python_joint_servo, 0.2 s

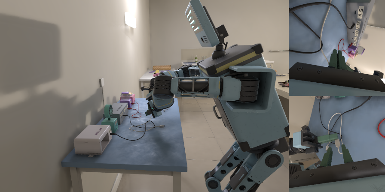R joints 109 67 -99 99 -49 53 -24, 497 -261 101, 8 72 -69, 61 -58 -54, 30. L joints 116 -7 -119 89 22 -43 9, 518 -205 71, 60 -58 -55, 40 -38 83, 3. Torso joints 427. Base. Camera 356 1072 519, 13 -96 -24, -99 -13 -4
right.servo_j([1.901, 1.169, -1.733, 1.725, -0.853, 0.918, -0.420])
right.gripper.move(0.030)
left.servo_j([2.031, -0.124, -2.084, 1.549, 0.378, -0.750, 0.165])
left.gripper.move(0.003)
torso.move(0.427)
base.move(0.000, 0.000, 0.000)

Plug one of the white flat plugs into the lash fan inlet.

right.servo_j([1.865, 1.127, -1.747, 1.725, -0.883, 0.854, -0.399])
left.servo_j([2.031, -0.123, -2.084, 1.550, 0.377, -0.750, 0.165])
left.gripper.move(0.000)
